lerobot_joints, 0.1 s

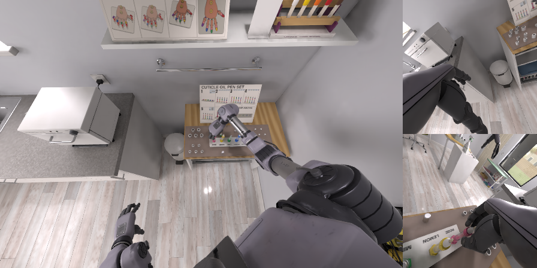R joints 11 22 78 58 -92 -95, 419 -332 119, 1 -1 -100, 0 100 -1, 24, tips 15 28 124, 22 67 125, 5 66 125, -11 40 66, -27 37 60. L joints -31 6 135 12 -68 -11, 300 260 229, 0 0 -100, -97 26 0, 96, tips 15 12 123, 26 -105 124, 5 -106 125, -16 -106 122, -40 -102 103. Torso joints 651. Base. Camera 206 -37 960, 31 -25 -92, -63 -78 0
{"right_j1.pos": 10.8, "right_j2.pos": 21.6, "right_j3.pos": 77.6, "right_j4.pos": 57.7, "right_j5.pos": -91.8, "right_j6.pos": -94.7, "right_grip.pos": 25, "right_thumb_x.pos": 15.3, "right_thumb_y.pos": 27.8, "right_thumb_z.pos": 124.5, "right_index_x.pos": 22.2, "right_index_y.pos": 66.5, "right_index_z.pos": 125.3, "right_middle_x.pos": 5.0, "right_middle_y.pos": 66.2, "right_middle_z.pos": 125.2, "right_ring_x.pos": -11.3, "right_ring_y.pos": 40.2, "right_ring_z.pos": 66.0, "right_little_x.pos": -27.0, "right_little_y.pos": 37.5, "right_little_z.pos": 59.6, "left_j1.pos": -30.9, "left_j2.pos": 6.4, "left_j3.pos": 135.5, "left_j4.pos": 12.3, "left_j5.pos": -67.9, "left_j6.pos": -10.6, "left_grip.pos": 100, "left_thumb_x.pos": 15.0, "left_thumb_y.pos": 12.0, "left_thumb_z.pos": 123.1, "left_index_x.pos": 25.9, "left_index_y.pos": -105.4, "left_index_z.pos": 124.4, "left_middle_x.pos": 5.0, "left_middle_y.pos": -106.2, "left_middle_z.pos": 125.3, "left_ring_x.pos": -16.1, "left_ring_y.pos": -106.3, "left_ring_z.pos": 121.7, "left_little_x.pos": -39.7, "left_little_y.pos": -102.0, "left_little_z.pos": 103.2, "t1.pos": 650.9, "forward.pos": 0.0, "left.pos": 0.0, "turn_left.pos": 0.0}

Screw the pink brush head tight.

{"right_j1.pos": 17.7, "right_j2.pos": 18.1, "right_j3.pos": 69.4, "right_j4.pos": 51.0, "right_j5.pos": -103.2, "right_j6.pos": -111.9, "right_grip.pos": 15, "right_thumb_x.pos": 15.3, "right_thumb_y.pos": 32.2, "right_thumb_z.pos": 124.5, "right_index_x.pos": 22.2, "right_index_y.pos": 62.1, "right_index_z.pos": 125.3, "right_middle_x.pos": 5.0, "right_middle_y.pos": 60.9, "right_middle_z.pos": 125.2, "right_ring_x.pos": -11.3, "right_ring_y.pos": 40.2, "right_ring_z.pos": 66.1, "right_little_x.pos": -27.0, "right_little_y.pos": 37.5, "right_little_z.pos": 59.7, "left_j1.pos": -31.0, "left_j2.pos": 6.6, "left_j3.pos": 135.5, "left_j4.pos": 12.4, "left_j5.pos": -67.9, "left_j6.pos": -10.5, "left_grip.pos": 100, "left_thumb_x.pos": 15.0, "left_thumb_y.pos": 11.9, "left_thumb_z.pos": 123.1, "left_index_x.pos": 25.9, "left_index_y.pos": -105.4, "left_index_z.pos": 124.4, "left_middle_x.pos": 5.0, "left_middle_y.pos": -106.2, "left_middle_z.pos": 125.3, "left_ring_x.pos": -16.1, "left_ring_y.pos": -106.3, "left_ring_z.pos": 121.7, "left_little_x.pos": -39.7, "left_little_y.pos": -102.0, "left_little_z.pos": 103.2, "t1.pos": 650.9, "forward.pos": 0.0, "left.pos": 0.0, "turn_left.pos": 0.0}
